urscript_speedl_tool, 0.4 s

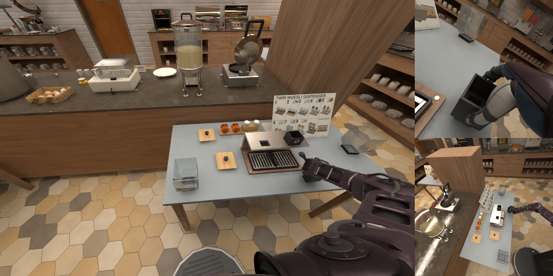R 555 638 370, 17 95 25, 98 -19 5, 66, tips 13 0 104, 20 80 106, 5 77 105, -8 34 55, -18 32 50. Base. Head -14 46. Camera 712, 0 72 70, 100 0 0

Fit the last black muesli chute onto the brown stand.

speedl(in_tool([0.000, 0.000, 0.000, 0.00, 0.00, 0.00]), a=5)
rq_move(111)
set_thumb([0.010, 0.127, -0.032])
set_index([-0.003, -0.067, -0.005])
set_middle([0.000, -0.056, -0.013])
set_ring([0.000, 0.000, -0.008])
set_little([0.002, 0.001, -0.006])
set_base([0.000, 0.000, 0.000])
set_head([0.00, 0.00])
